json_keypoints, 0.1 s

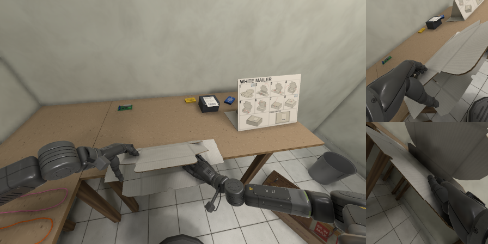R 414 -126 722, 42 26 -87, 74 46 49, 29, tips 53 105 74, 27 144 97, 4 153 101, -17 145 97, -40 123 85. L 408 141 885, -7 -25 -97, -91 42 -4, 90, tips 15 6 125, 21 -99 125, 4 -99 126, -12 -100 121, -27 -96 107. Base. Head -10 38. Camera 111 -14 1350, 73 -13 -67, -17 -99 1
{"right": {"points": [363.3, -157.3, 826.3, 395.8, -137.3, 710.0, 431.8, -114.8, 734.1], "thumb": [53.1, 104.6, 73.8], "index": [26.5, 143.6, 96.5], "middle": [3.7, 153.1, 100.8], "ring": [-17.4, 145.1, 97.4], "little": [-39.5, 123.0, 84.9]}, "left": {"points": [416.6, 170.3, 1001.5, 358.0, 163.9, 883.4, 457.9, 117.9, 887.6], "thumb": [15.0, 6.1, 124.5], "index": [20.7, -99.4, 125.5], "middle": [3.7, -98.6, 125.6], "ring": [-12.3, -99.8, 121.3], "little": [-27.2, -95.9, 106.5]}, "base": [0.0, 0.0, 0.000], "head": [-0.170, 0.659]}

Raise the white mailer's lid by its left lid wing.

{"right": {"points": [364.6, -157.5, 819.0, 394.9, -139.0, 701.9, 430.8, -117.0, 724.4], "thumb": [55.9, 103.5, 75.9], "index": [25.7, 140.7, 99.6], "middle": [2.2, 150.1, 102.6], "ring": [-18.5, 142.3, 100.4], "little": [-39.5, 122.6, 85.4]}, "left": {"points": [409.8, 167.0, 988.9, 351.3, 163.5, 870.8, 450.3, 117.8, 873.4], "thumb": [15.0, 6.0, 124.6], "index": [20.6, -97.7, 126.4], "middle": [3.7, -99.6, 125.6], "ring": [-12.2, -99.6, 121.3], "little": [-28.0, -99.3, 104.7]}, "head": [-0.169, 0.659]}
